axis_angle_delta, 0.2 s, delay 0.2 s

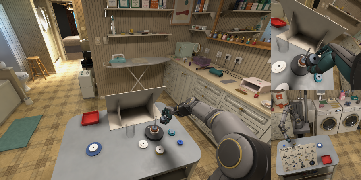R 495 -137 1029, 2 34 -94, 100 -6 0, 27, tips 13 12 104, 13 66 105, 5 37 56. Base. Camera 27 139 1537, 84 -19 -51, -22 -98 0

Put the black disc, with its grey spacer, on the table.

position: -3.8 -2.6 -7.4; rotation: 0.07 -0.04 -1.00 2.5; gripper: 1.2; thumb: 0.0 0.5 -0.1; index: 0.0 -0.4 0.0; middle: 0.0 0.0 0.1
